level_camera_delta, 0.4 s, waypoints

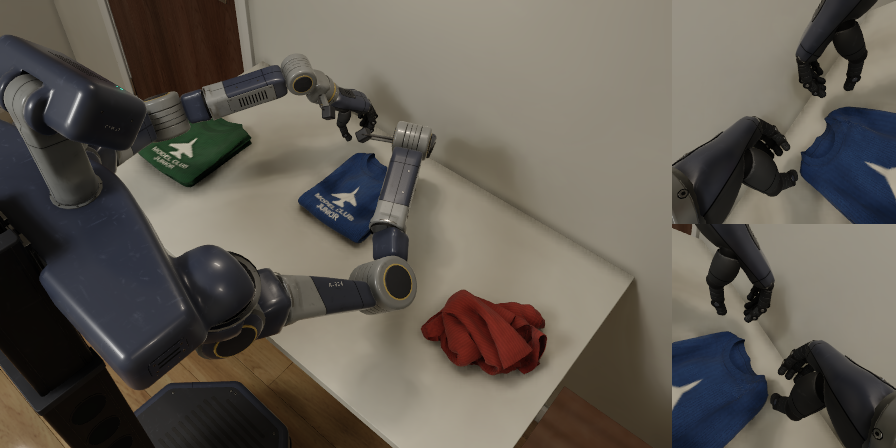R 165 985 1004, 3 99 11, 23 -11 97, 29, tips 15 25 124, 21 68 125, 4 69 125, -12 69 122, -28 71 110. L 54 986 1107, 10 99 4, -93 11 -34, 30, tips 15 -24 125, 21 -69 126, 4 -69 125, -13 -70 122, -27 -72 109. Base. Camera 1897, 0 77 64, 100 0 0

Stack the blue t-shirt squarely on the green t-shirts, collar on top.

R494494492499501500499t500500500i500500500m500500500r500500500l500500500 L492494494500499500499t500500500i500499500m500499500r500501500l500500500
